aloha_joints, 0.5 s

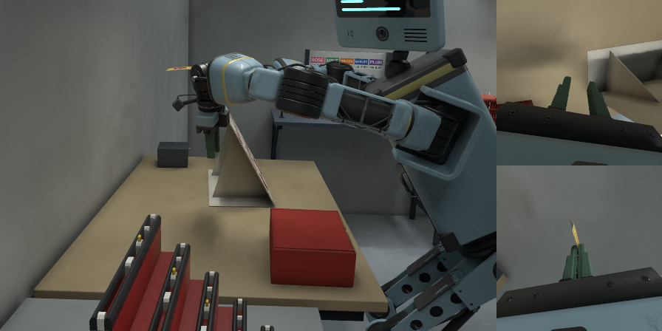R joints 139 50 -107 83 -9 -21 17, 786 -313 363, 98 20 9, -10 3 99, 0. L joints 140 33 -103 76 117 -82 38, 605 171 184, -1 -26 -97, -5 -97 26, 29. Torso joints 337. Base. Camera 270 1497 484, 17 -96 -24, -98 -19 4
[2.435, 0.572, -1.789, 1.330, 2.034, -1.423, 0.665, 0.27, 2.423, 0.870, -1.859, 1.445, -0.154, -0.364, 0.290, 0.00, 0.337, 0.000, 0.000, 0.000]

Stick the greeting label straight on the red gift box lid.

[2.435, 0.572, -1.790, 1.330, 2.034, -1.422, 0.666, 0.27, 2.656, 0.745, -2.036, 1.692, 0.479, -0.581, -0.035, 0.00, 0.337, 0.000, 0.000, 0.000]
